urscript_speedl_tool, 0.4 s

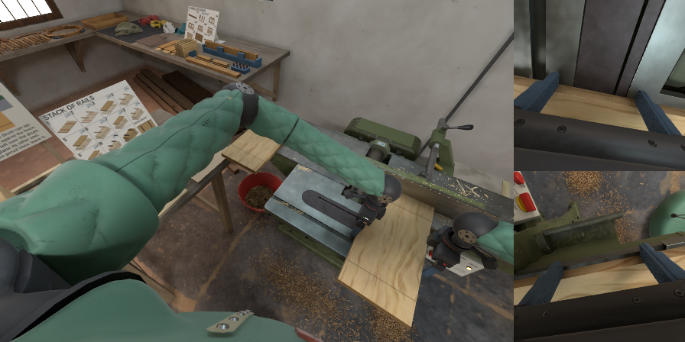R 568 730 246, 0 100 -1, -58 -1 -81, 110. L 381 729 380, -1 100 0, 58 0 81, 110. Base. Head 16 49. Camera 1580, -1 75 66, 100 1 0

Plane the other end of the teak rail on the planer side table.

speedl(in_tool([-0.059, 0.000, 0.000, 0.00, 0.00, 0.00]), a=5) # right
rq_move(1) # right
speedl(in_tool([0.059, -0.001, 0.000, 0.00, 0.00, 0.00]), a=5) # left
rq_move(0) # left
set_base([0.000, 0.000, 0.000])
set_head([0.00, 0.00])
